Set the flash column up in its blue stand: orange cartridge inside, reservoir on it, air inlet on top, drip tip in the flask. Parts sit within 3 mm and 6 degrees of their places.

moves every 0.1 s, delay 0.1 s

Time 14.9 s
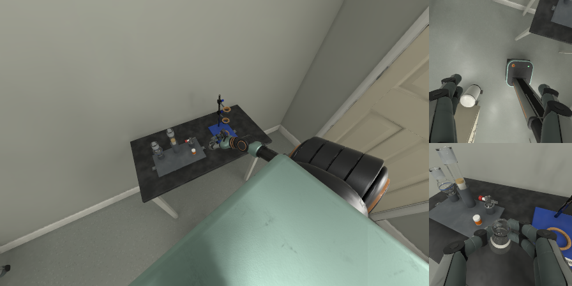C553 R505670384434556550560500580021t500481645i512519646m488520646e592612297 L396579233500600500578500562126t500575645i512426647m488426647e402505155

R534507527500501500500
R534508532
R532508537500502499500
R526508541500503499500
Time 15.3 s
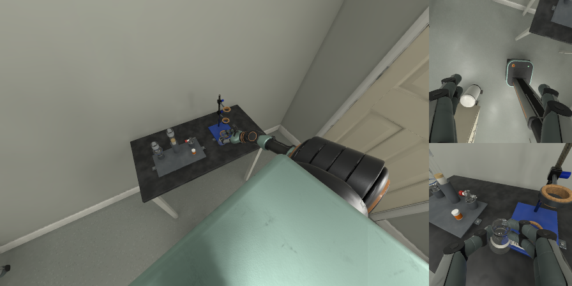C553 R519673397434556551561500579021t500481645i512519646m488520646e592609304 L396580233500600500578500562126t500575645i512426647m488426647e402505155

R518507542499503499500
R505504536499504499500
R494502529500506499500
R490502518500506499500
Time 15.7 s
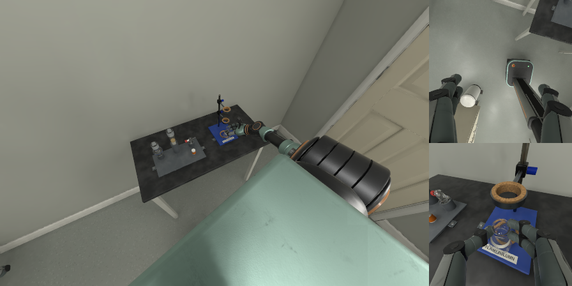C553 R525676413437557553565500576021t500481645i512519646m488520646e581612312 L396579233500600500578500562126t500575645i512426647m488426647e402505155

R492501510500504500500
R497500504500502500500
R499499501
hold
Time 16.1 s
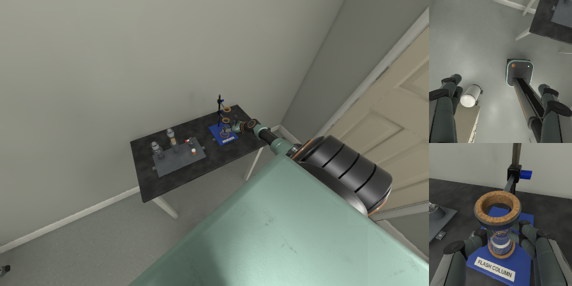C553 R522677418440557556568500573021t500481645i512519646m488520646e577613314 L396579233500600500578500562126t500575645i512426647m488426647e403506155

hold
hold
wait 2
R500499498
hold
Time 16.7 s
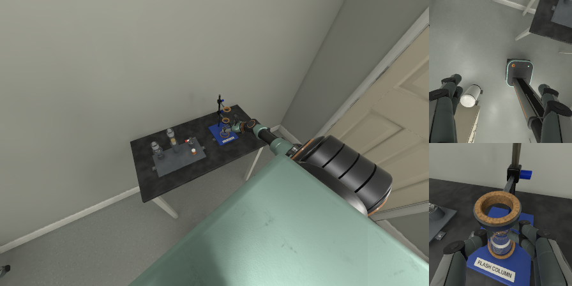C553 R522677418440557556568500573021t500481645i512519646m488520646e577613314 L396579233500600500578500562126t500575645i512426647m488426647e402506155

hold
hold
R500499499501500499500
R499500499502500498500
R499502499502500498500
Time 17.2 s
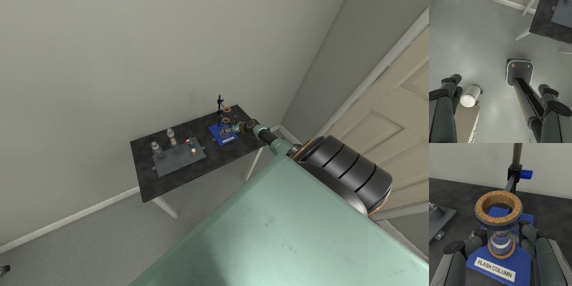C553 R522677417441558556568499573021t500481645i512519646m488520646e577613314 L396579233500600500578500562126t500575645i512426647m488426647e402506155

R499503499
R500504499
R501504500
R501504500
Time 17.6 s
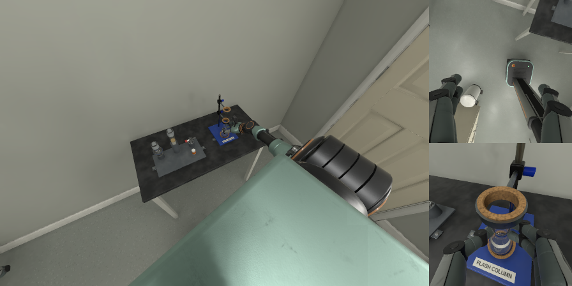C553 R522679417442558557568497573021t500481645i512519646m488520646e575614313 L396579233500600500578500562126t500575645i512426647m488426647e402506155

R500503499
R500503499
hold
hold
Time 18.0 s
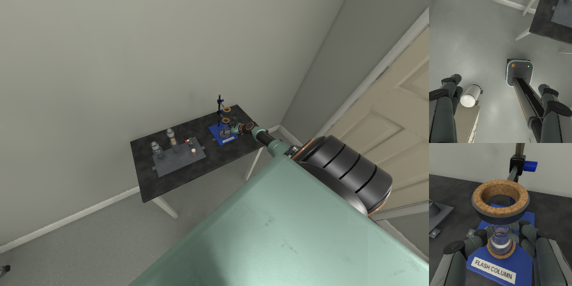C553 R521680418442558557568497573021t500481645i512519646m488520646e574614314 L396579233500600500578500562126t500575645i512426647m488426647e402506155

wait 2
R501499499t500507498i500495499m500493498
R501498499t500502499i500498499m500498499
Rt500499500i500501500m500501500
Rt500498500i500502500m500502500
